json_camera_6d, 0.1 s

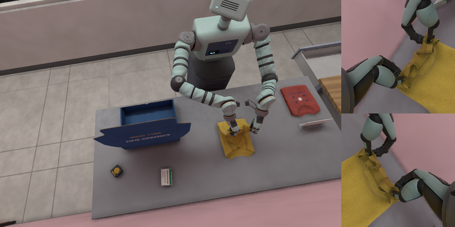R 365 105 970, 8 44 90, 39 81 -43, 3, tips 13 34 103, 17 49 105, 3 49 104. L 483 89 968, 6 44 90, 13 -90 43, 1, tips 14 -36 103, 17 -49 104, 3 -49 105. Base. Camera 1889, -6 -40 -92
{"right": {"position": [0.365, 0.105, 0.970], "rotation": [0.917, -0.385, 0.106, 0.392, 0.812, -0.432], "gripper": 0.003, "thumb": [0.013, 0.034, 0.103], "index": [0.017, 0.049, 0.105], "middle": [0.003, 0.049, 0.104]}, "left": {"position": [0.483, 0.089, 0.968], "rotation": [-0.990, -0.091, 0.107, 0.129, -0.896, 0.426], "gripper": 0.001, "thumb": [0.014, -0.036, 0.103], "index": [0.017, -0.049, 0.104], "middle": [0.003, -0.049, 0.105]}, "base": [0.000, 0.000, 0.000]}

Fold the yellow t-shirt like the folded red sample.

{"right": {"position": [0.368, 0.135, 0.976], "rotation": [0.919, -0.379, 0.107, 0.386, 0.809, -0.444], "gripper": 0.000, "thumb": [0.014, 0.045, 0.099], "index": [0.017, 0.039, 0.101], "middle": [0.003, 0.046, 0.103]}, "left": {"position": [0.487, 0.118, 0.976], "rotation": [-0.991, -0.087, 0.101, 0.123, -0.889, 0.440], "gripper": 0.000, "thumb": [0.014, -0.045, 0.099], "index": [0.017, -0.041, 0.101], "middle": [0.004, -0.047, 0.103]}, "base": [0.000, 0.000, 0.000]}
